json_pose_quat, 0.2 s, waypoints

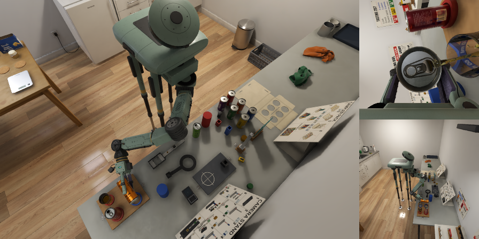R 486 -626 150, 89 -41 -21, -11 26 -96, 51. Base. Camera 792 -505 1167, -39 31 -87, 64 77 -1
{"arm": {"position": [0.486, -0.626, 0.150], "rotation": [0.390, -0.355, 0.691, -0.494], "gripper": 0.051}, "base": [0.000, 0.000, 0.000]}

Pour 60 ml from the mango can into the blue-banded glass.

{"arm": {"position": [0.484, -0.627, 0.152], "rotation": [0.401, -0.347, 0.685, -0.500], "gripper": 0.048}, "base": [-0.001, 0.000, 0.000]}
